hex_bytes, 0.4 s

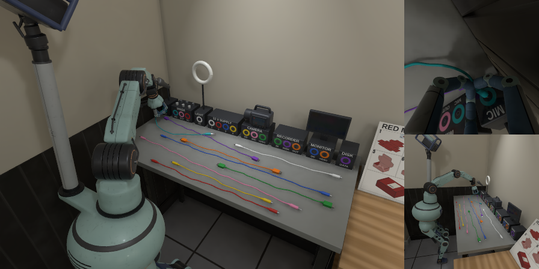R -292 754 1406, 9 96 26, 15 -27 95, 0, tips 0 0 131, 9 7 131, -6 2 131. Base. Camera 786, -2 54 84, 100 4 0

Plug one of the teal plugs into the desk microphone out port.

7DB85083279F7D47EDDC7800800800800800800800800800800800800
